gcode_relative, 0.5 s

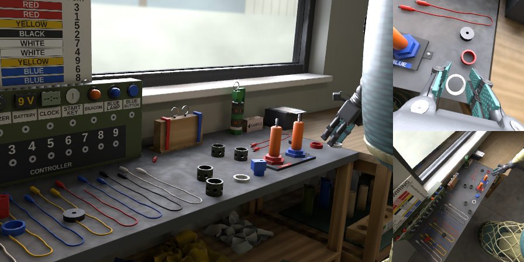R 435 -678 58, 49 -11 -86, -21 -98 0, 43. Base. Camera 5 784 423, 54 -80 -24, -82 -57 5

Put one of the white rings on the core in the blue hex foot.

G91 G1 X40.9 Y64.1 Z86.1 A0.0 B0.0 C0.0 S33.6
